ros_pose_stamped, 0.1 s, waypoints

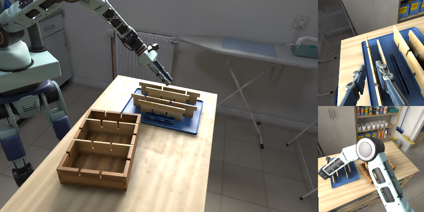R 403 576 116, 59 41 -69, 56 -83 -1, 28. Base. Camera 1133 -161 699, -59 56 -59, 65 76 7
pose: {position: {x: 0.4026, y: 0.5758, z: 0.1157}, orientation: {x: -0.880, y: -0.269, z: -0.373, w: 0.120}}
gripper: {position: 0.0280}
base: {forward: 0.0000, left: 0.0000, turn_left: 0.000}

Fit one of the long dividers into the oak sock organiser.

pose: {position: {x: 0.4023, y: 0.5758, z: 0.0766}, orientation: {x: -0.879, y: -0.272, z: -0.373, w: 0.121}}
base: {forward: 0.0002, left: -0.0004, turn_left: 0.000}
